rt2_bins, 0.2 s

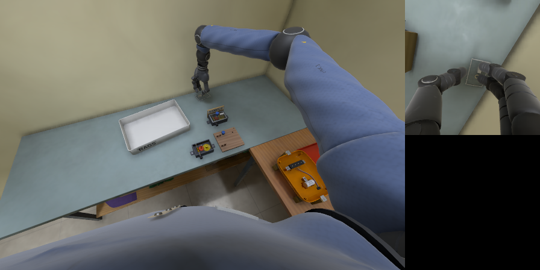R 955 51 914, 4 6 -100, 71 70 7, 23, tips 0 -23 177, 15 22 178, -15 22 178. Base. Head 3 57. Camera 130 0 1616, 54 3 -84, 5 -100 0

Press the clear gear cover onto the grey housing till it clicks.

0 142 129 120 128 127 99 216 128 128 128 128 128 128 128 128 128 128 128 128 128 128
